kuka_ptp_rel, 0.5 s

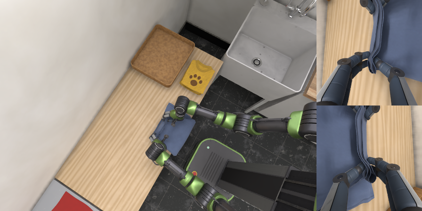R joints -9 13 76 18 -95 -4, 590 -62 64, 50 38 -78, 84 1 54, 0, tips 0 -12 146, 12 3 146, -12 5 147. L joints -9 13 76 18 -95 -4, 591 66 64, 50 -38 -78, -84 0 -54, 0, tips 0 11 146, 12 -6 147, -12 -5 147. Torso joints 738. Base. Camera 509 154 1373, 12 -20 -97, -86 -51 0

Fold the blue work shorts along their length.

R: PTP_REL {A1 0.50, A2 4.24, A3 -8.02, A4 0.48, A5 1.99, A6 -0.75}
L: PTP_REL {A1 0.40, A2 4.20, A3 -7.95, A4 0.32, A5 2.15, A6 -0.66}
